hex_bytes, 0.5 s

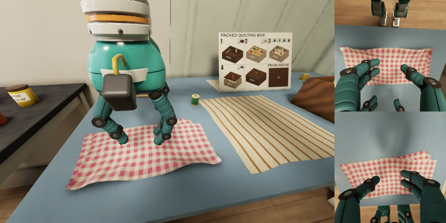R -58 149 255, 0 100 -1, 99 0 14, 45, tips 0 -32 145, 12 30 147, -12 31 147. L -49 150 144, -1 100 1, -99 -1 -15, 45, tips 0 32 146, 12 -31 147, -12 -31 147. Base. Head -9 34. Camera 255, 0 57 82, 100 0 0

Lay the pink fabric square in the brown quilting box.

822801B7B80D813714A40800800800800800800800800800818795B3C816814732A3B800800800800800800800800800800800800800800
